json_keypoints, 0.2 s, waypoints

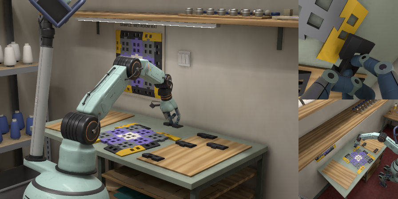R 674 122 81, 30 -2 -95, 95 -6 30, 22, tips 0 29 103, 13 6 147, -14 7 147. Base. Camera -1078 -1336 749, 71 66 -23, 68 -73 0
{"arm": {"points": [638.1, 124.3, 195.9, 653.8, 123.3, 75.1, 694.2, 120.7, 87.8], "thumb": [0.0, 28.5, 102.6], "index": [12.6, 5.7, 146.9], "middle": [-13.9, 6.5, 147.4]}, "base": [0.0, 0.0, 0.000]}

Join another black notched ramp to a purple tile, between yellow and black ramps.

{"arm": {"points": [635.7, 174.4, 192.6, 658.2, 172.6, 74.0, 684.7, 170.3, 82.3], "thumb": [0.0, 28.4, 101.9], "index": [-0.9, 3.5, 140.8], "middle": [-2.1, 5.4, 142.3]}, "base": [0.0, 0.1, 0.000]}
